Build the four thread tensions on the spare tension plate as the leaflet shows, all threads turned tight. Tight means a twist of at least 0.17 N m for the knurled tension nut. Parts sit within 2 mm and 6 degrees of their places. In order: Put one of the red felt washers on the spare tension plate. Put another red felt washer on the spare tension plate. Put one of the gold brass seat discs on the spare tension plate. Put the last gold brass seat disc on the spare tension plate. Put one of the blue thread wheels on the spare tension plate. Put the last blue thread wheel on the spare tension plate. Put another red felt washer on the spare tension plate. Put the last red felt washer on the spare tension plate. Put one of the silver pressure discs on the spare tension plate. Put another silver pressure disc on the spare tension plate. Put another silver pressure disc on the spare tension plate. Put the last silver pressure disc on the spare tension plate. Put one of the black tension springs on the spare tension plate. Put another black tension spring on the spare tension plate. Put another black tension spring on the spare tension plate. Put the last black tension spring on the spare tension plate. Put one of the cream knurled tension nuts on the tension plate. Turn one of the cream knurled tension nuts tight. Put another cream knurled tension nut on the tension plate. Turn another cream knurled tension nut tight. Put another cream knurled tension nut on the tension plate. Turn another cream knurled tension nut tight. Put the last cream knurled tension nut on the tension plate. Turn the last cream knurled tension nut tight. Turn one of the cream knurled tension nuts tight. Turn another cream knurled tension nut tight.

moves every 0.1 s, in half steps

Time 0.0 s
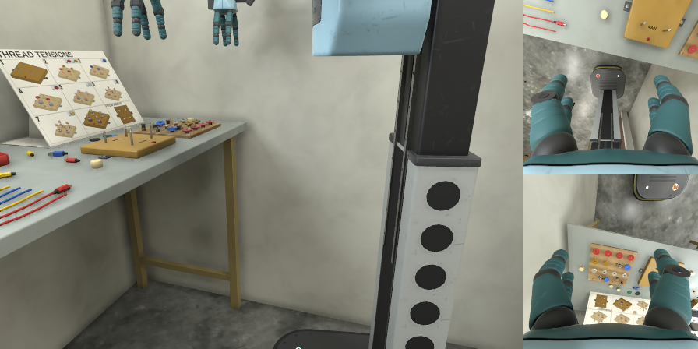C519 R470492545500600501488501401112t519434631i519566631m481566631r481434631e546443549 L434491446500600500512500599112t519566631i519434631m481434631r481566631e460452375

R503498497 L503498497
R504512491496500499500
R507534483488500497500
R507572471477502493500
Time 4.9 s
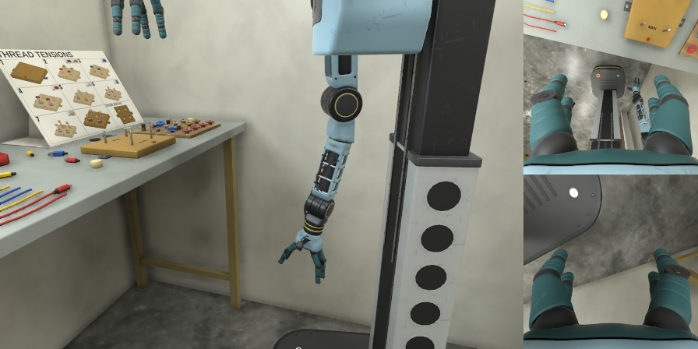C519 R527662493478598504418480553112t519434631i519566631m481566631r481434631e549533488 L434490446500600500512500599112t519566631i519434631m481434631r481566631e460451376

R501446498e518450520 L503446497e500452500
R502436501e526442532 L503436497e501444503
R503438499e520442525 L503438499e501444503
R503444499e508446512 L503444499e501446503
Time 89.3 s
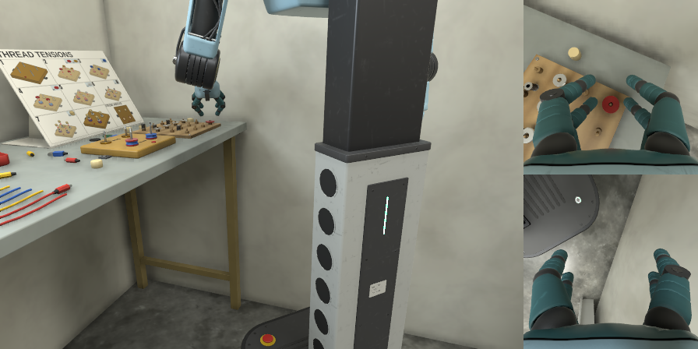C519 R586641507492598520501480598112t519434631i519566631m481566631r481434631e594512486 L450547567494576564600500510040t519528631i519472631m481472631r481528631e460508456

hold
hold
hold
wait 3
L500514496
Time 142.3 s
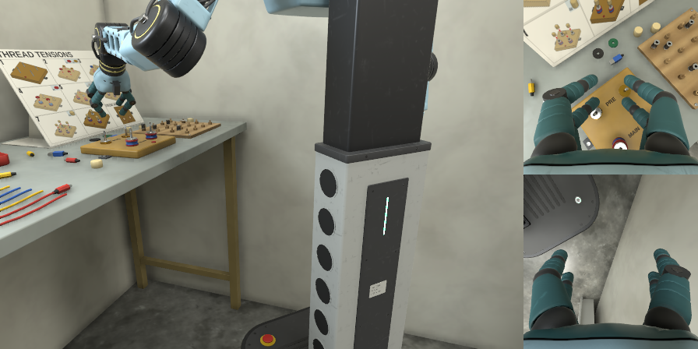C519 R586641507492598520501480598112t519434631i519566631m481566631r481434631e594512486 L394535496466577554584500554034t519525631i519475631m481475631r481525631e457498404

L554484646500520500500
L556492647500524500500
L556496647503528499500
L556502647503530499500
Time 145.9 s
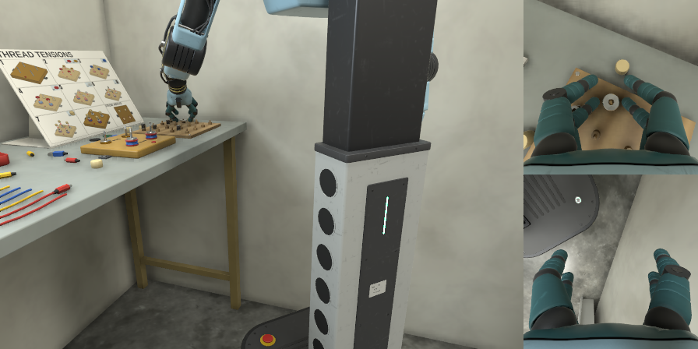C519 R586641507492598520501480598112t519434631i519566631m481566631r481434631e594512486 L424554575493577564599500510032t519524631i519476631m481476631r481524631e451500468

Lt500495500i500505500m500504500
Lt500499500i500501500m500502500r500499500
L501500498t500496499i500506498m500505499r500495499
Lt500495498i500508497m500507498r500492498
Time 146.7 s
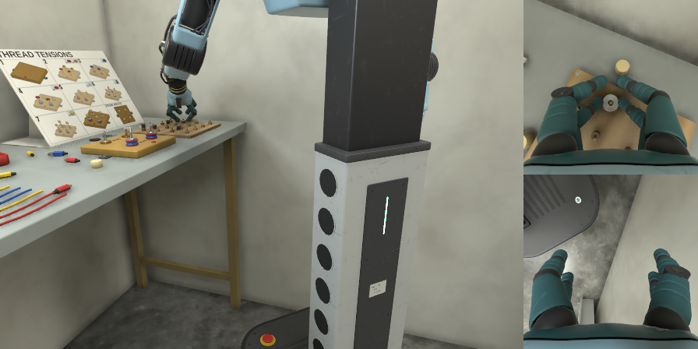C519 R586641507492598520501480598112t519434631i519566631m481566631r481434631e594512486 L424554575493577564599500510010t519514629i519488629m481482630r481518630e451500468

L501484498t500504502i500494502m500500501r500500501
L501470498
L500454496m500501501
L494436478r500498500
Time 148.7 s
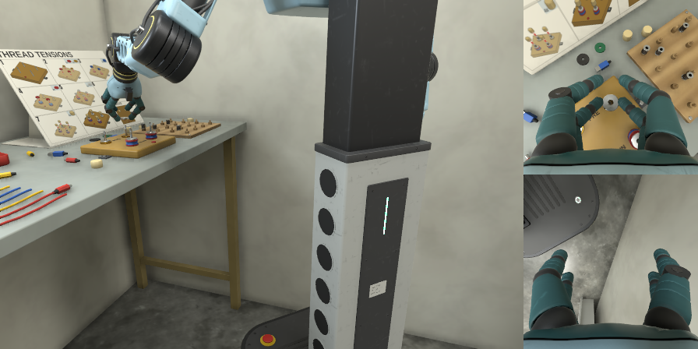C519 R586641507492598520501480598112t519434631i519566631m481566631r481434631e594512486 L397541504465577554584499555020t519518631i519482631m481481631r481519631e456500409

L501516498499498502500
hold
hold
hold
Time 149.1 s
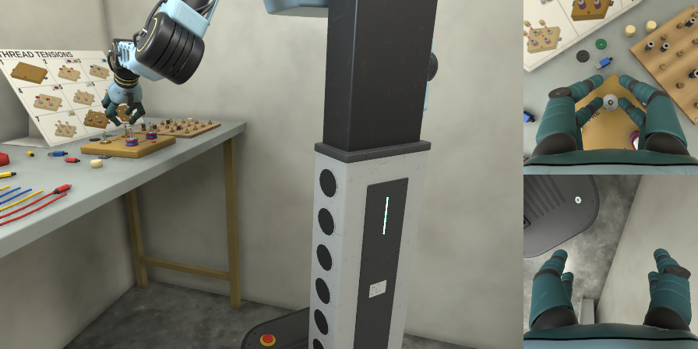C519 R586641507492598520501480598112t519434631i519566631m481566631r481434631e594512486 L396543503464577554583500555020t519518631i519482631m481481631r481519631e457501409

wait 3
Lr500496499
Lm500505500
hold
Lr500495498
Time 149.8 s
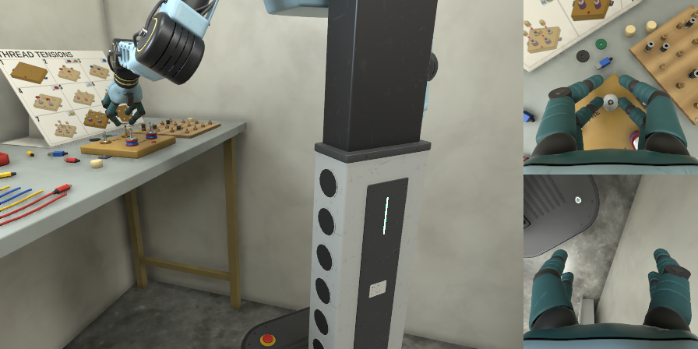C519 R586641507492598520501480598112t519434631i519566631m481566631r481434631e594512486 L396543503464577553583500555020t519518631i519482631m481482632r481519631e457501409

hold
Lm500505498
hold
hold
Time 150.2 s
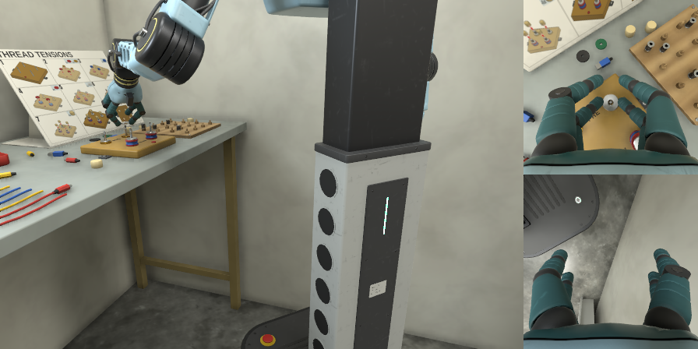C519 R586641507492598520501480598112t519434631i519566631m481566631r481434631e594512486 L396543503464577553583500555020t519518631i519482631m481482632r481518631e457501409

Lr500495499
hold
L502500501m500505498
L502502501
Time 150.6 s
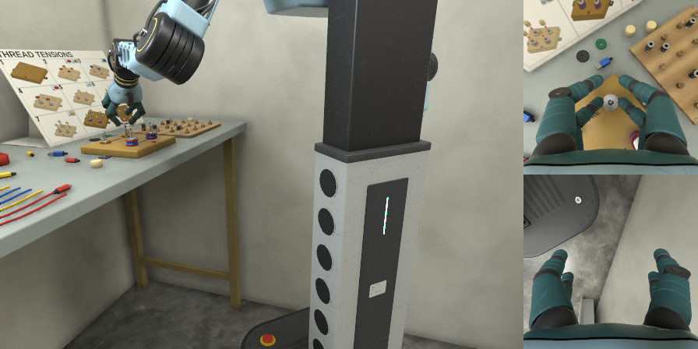C519 R586641507492598520501480598112t519434631i519566631m481566631r481434631e594512486 L397544504464577553583500555020t519518631i519482631m481482631r481519631e457501409

L502506501
L502508501
L500510500
L501510498r500494499
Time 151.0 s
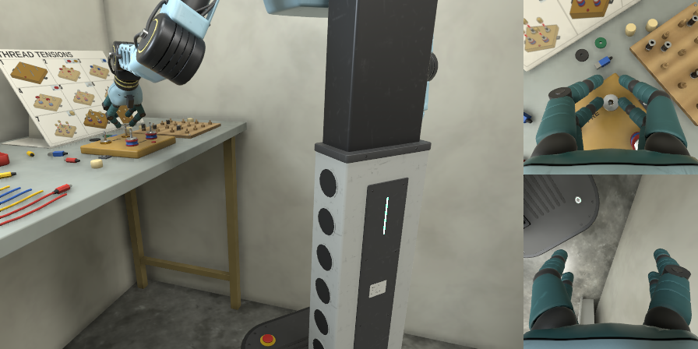C519 R586641507492598520501480598112t519434631i519566631m481566631r481434631e594512486 L396545504464577553583500555020t519518631i519482631m481482631r481519631e457501410

L503512499
L503514499
L502516501r500494498
L502516501
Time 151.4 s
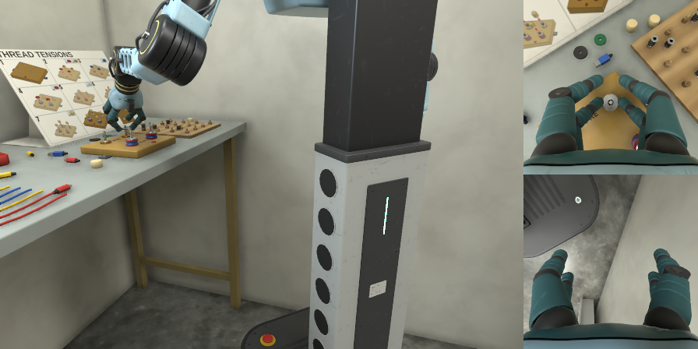C519 R586641507492598520501480598112t519434631i519566631m481566631r481434631e594512486 L397548504464577553583500555020t519518631i519482631m481482631r481518631e458501410

L502514501
L501512498
L501510498
L501508498
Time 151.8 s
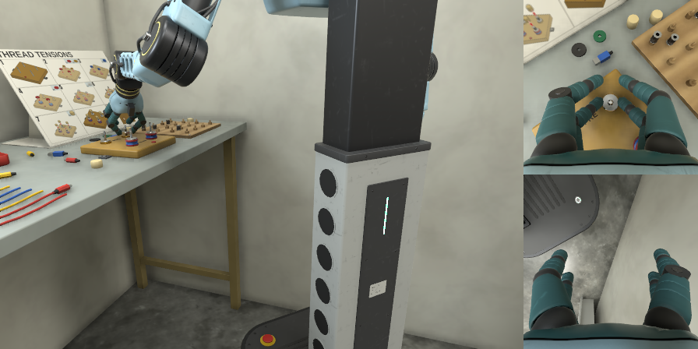C519 R586641507492598520501480598112t519434631i519566631m481566631r481434631e594512486 L397550503464577553583500555020t519518631i519482631m481482631r481518631e458502411

hold
hold
L502500501
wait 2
Lr500494498
Lt500501500i500498501r500495498
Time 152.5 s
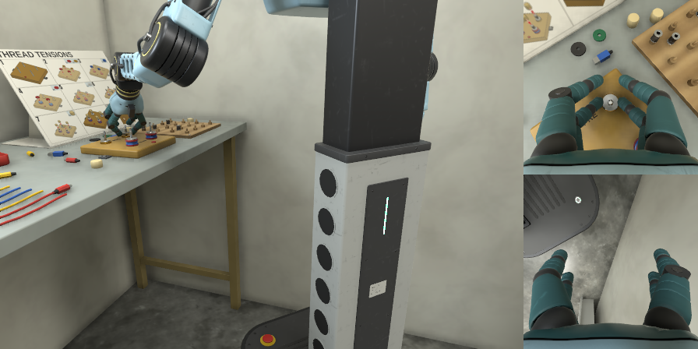C519 R586641507492598520501480598112t519434631i519566631m481566631r481434631e594512486 L397551504464577553583500555020t519518631i519482631m481482631r481518631e458502411

Lt500506500i500493500m500498499r500502498
L500496500t500506500m500497499r500503498
Lm500497499r500504499
L502494501m500496500r500504500
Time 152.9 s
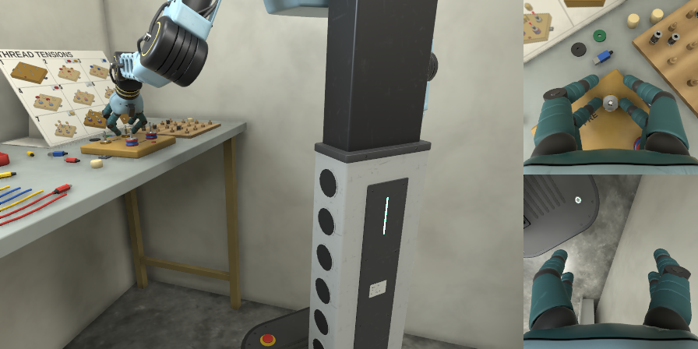C519 R586641507492598520501480598112t519434631i519566631m481566631r481434631e594512486 L396550504464577553583500555032t519524631i519476631m481479630r481521630e458502411

L503482499r500504501
L503460499
L501434509500502500500m500498501r500502501e479488494
L501412524500506500500e464486503
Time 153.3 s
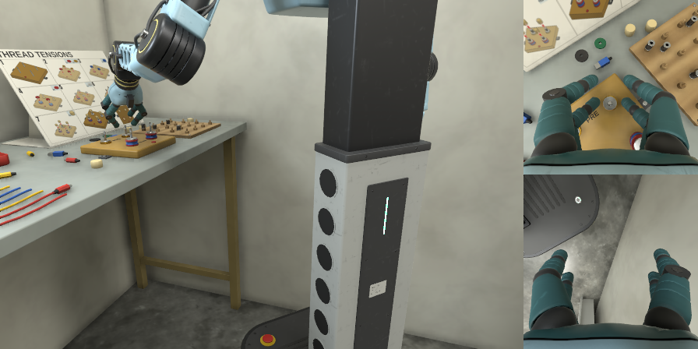C519 R586641507492598520501480598112t519434631i519566631m481566631r481434631e594512486 L397543504465577554584500555033t519524631i519476631m481476631r481524631e457501410

L502416559500510500500e448492533
L502440600500516500500
L502474632500518500500
L502504643500522500500
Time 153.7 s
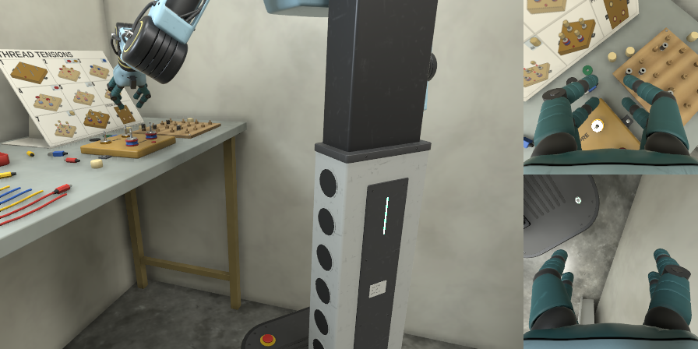C519 R586641507492598520501480598112t519434631i519566631m481566631r481434631e593512486 L397534522470577556588500547033t519524631i519476631m481475631r481525631e448501420

L502526630500522500500
L504544605500520500500
L504552572502516501500
L504552540502510501500
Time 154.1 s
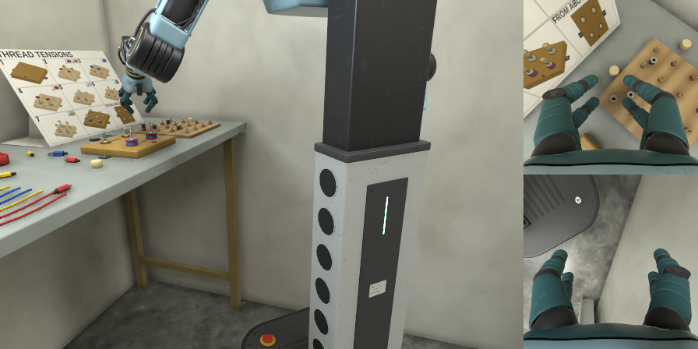C519 R586641507492598520501480598112t519434631i519566631m481566631r481434631e593512486 L397541540476577559593500537033t519524631i519476631m481475631r481525631e443502437

L504538517502506501500
L505522504
hold
hold
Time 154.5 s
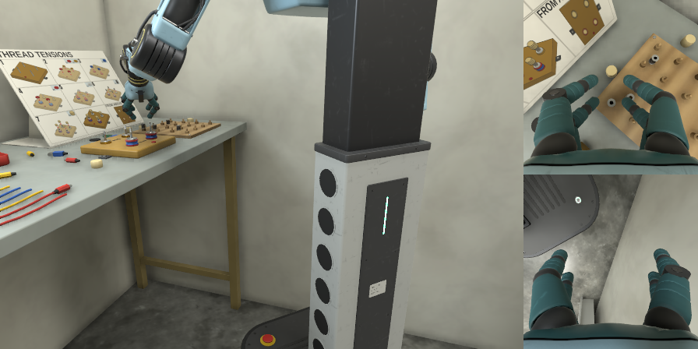C519 R586641507492598520501480598112t519434631i519566631m481566631r481434631e593512486 L397545541477577560593500535033t519524631i519476631m481475631r481525631e444502440

hold
L501500498t500498500i500501500m500502500r500499500
L503512499t500495500i500505500m500505500r500495500
L505526498m500505500
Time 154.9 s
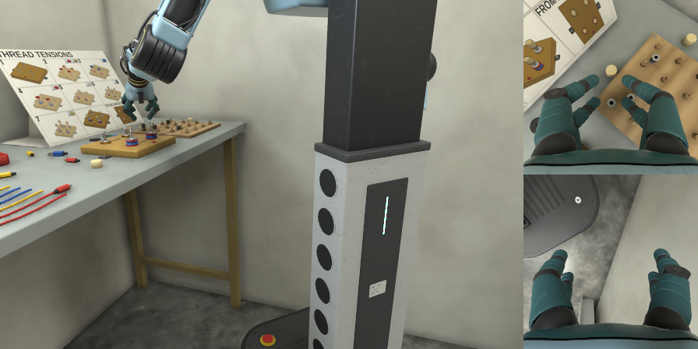C519 R586641507492598520501480598112t519434631i519566631m481566631r481434631e593512486 L397547541477577560594500535027t519521631i519478631m481478631r481522631e444502440

L505534498t500499500i500501500m500502500r500499500
L503532497t500494498i500508498m500509497r500492498
Lt500499500i500501500m500501500r500499500
L503508499
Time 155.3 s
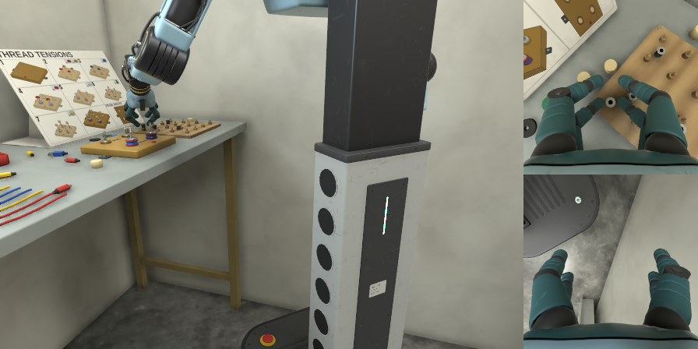C519 R586641507492598520501480598112t519434631i519566631m481566631r481434631e593512486 L398552541477577560593500535019t519518631i519482630m481483630r481518630e445503440

Lt500502501
hold
L501498498
Lt500495500i500504500m500505500r500496500
hold
Lt500495500i500504500m500505500r500496500
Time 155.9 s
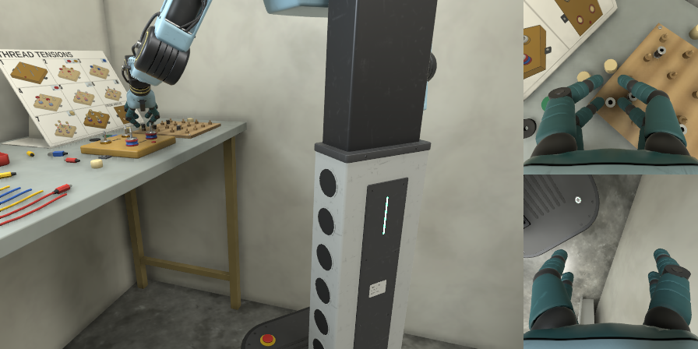C519 R586641507492598520501480598112t519434631i519566631m481566631r481434631e593512486 L398552541477577560593500535016t519515631i519483631m481484631r481517631e445503440

Lt500497500i500504500m500504500r500496500
L503500499t500497499i500503499m500504499r500497499
Lt500495498i500506498m500507497r500493498
L503498499m500507497
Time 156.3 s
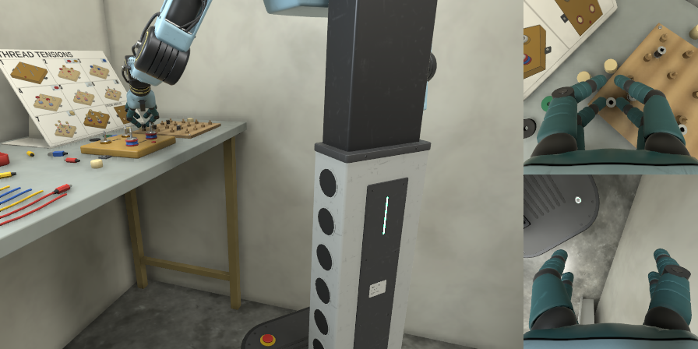C519 R586641507492598520501480598112t519434631i519566631m481566631r481434631e593512486 L398552541477577560593500536007t519511630i519487630m481487631r481515631e445503440

L501492498t500496499i500505499m500507498r500493498
L501484498i500503499m500507498
L501470498t500504502i500497502m500500501r500498501
L503456493
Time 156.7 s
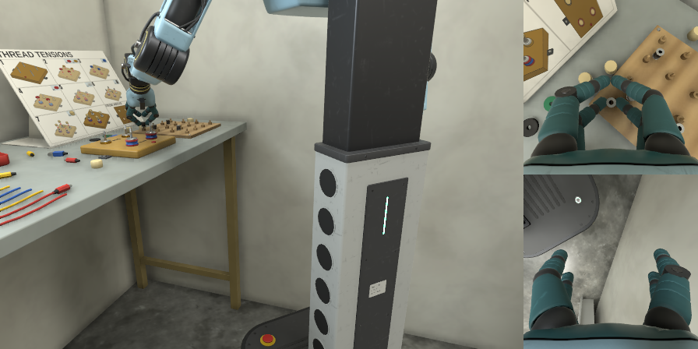C519 R586641507492598520501480598112t519434631i519566631m481566631r481434631e593512486 L398550541477577560593500535001t519508630i519491629m481487631r481514631e445503440

L507442472t500504501r500497500e488492465
L512434447501498498500e489490440
L519436415501496498500m500502499r500497499
L524444389500492500500r500497499
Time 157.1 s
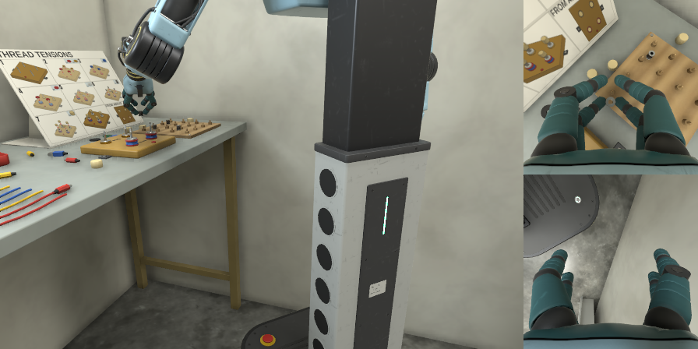C519 R586641507492598520501480598112t519434631i519566631m481566631r481434631e594512486 L399539533476577560593500537008t519512631i519488631m481486632r481514632e444502431

L527458371500488500500m500503499r500496499
L528470363500486500500
L527482360500484500500m500503499r500496498
L527490360498484499500
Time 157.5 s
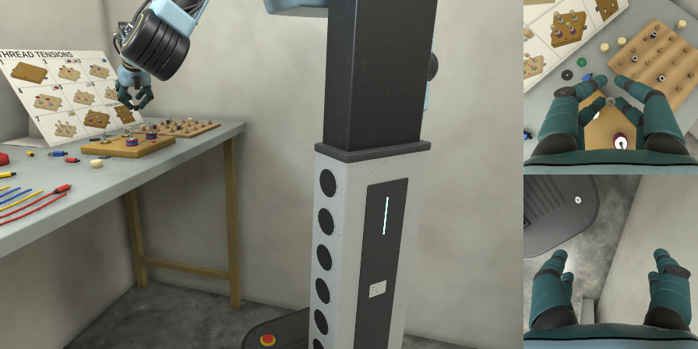C519 R586641507492598520501480598112t519434631i519566631m481566631r481434631e594512486 L404533510472576558590500544008t519512631i519488631m481486632r481513632e452498409

L528500363498484499500m500504498
L527506367498484499500e593454406
L523514382497484501500e588452423
Re496500500 L518520400497488501500m500504499r500496499
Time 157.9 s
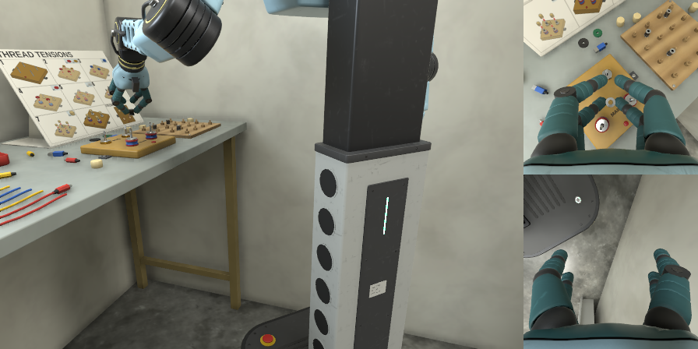C519 R586641507492598521501480598112t519434631i519566631m481566631r481434631e594512486 L408533487467576555585499552008t519512631i519488631m481486631r481513631e468491393

L513526428499492502500
L508528454m500505499r500495498
L505520476
L502510490498498499500
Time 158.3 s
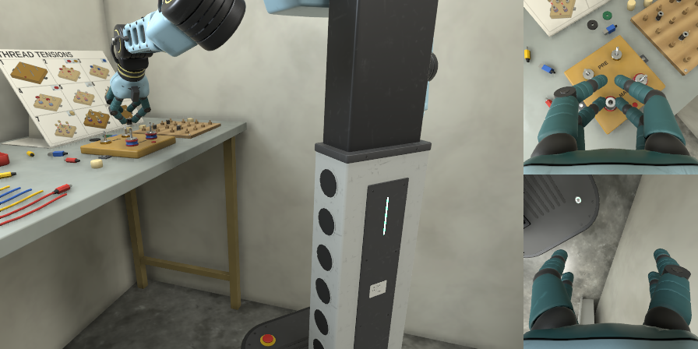C519 R586641507492598520501480598112t519434631i519566631m481566631r481434631e594512486 L410538477464576554584500555008t519512631i519488631m481486631r481513631e476487387

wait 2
Lm500506498r500495498
L502500501
Lr500494498
hold
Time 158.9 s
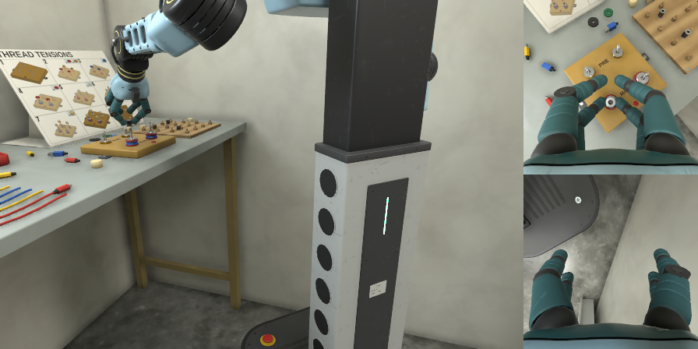C519 R586641507492598520501480598112t519434631i519566631m481566631r481434631e594512486 L410538476464577553583500556008t519512631i519488631m481487631r481513631e476487387

Lm500506498
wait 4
L501500503m500507497r500493498
hold
hold
hold
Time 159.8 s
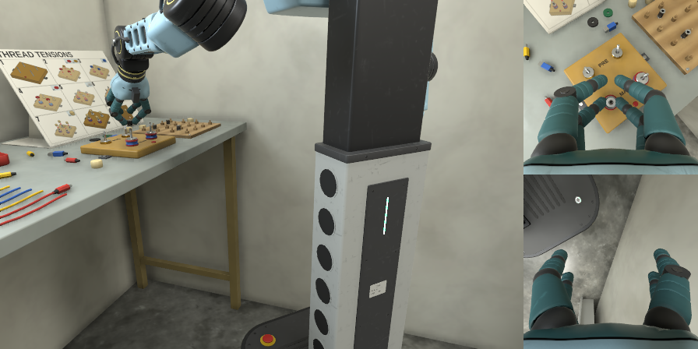C519 R586641507492598520501480598112t519434631i519566631m481566631r481434631e594512486 L410538477464577553583500556008t519512631i519488631m481487631r481514631e476487388

hold
hold
Lr500492498
hold
Lr500492497
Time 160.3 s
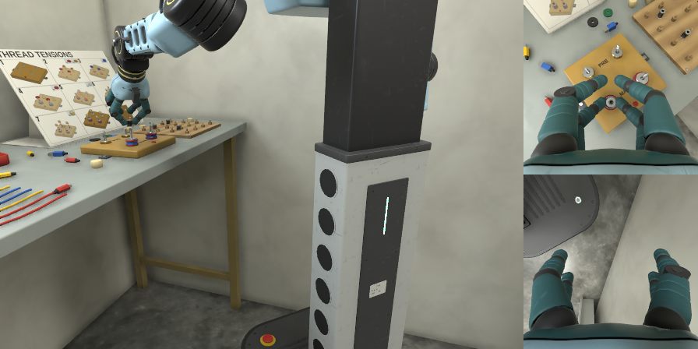C519 R586641507492598520501480598112t519434631i519566631m481566631r481434631e594512486 L410538477464577553583500556008t519512631i519488631m481487631r481513632e476487388

Lm500507498
Lr500492497
Lr500492497
hold
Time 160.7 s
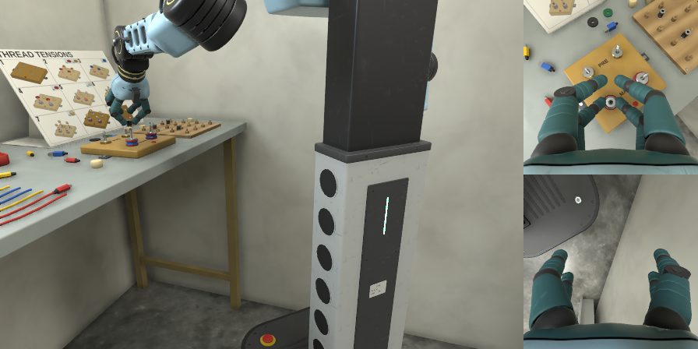C519 R586641507492598520501480598112t519434631i519566631m481566631r481434631e594512486 L410538477464577553583500556008t519512631i519488631m481487631r481513632e476487388

hold
L500502500r500492496
L500506500
L499508502
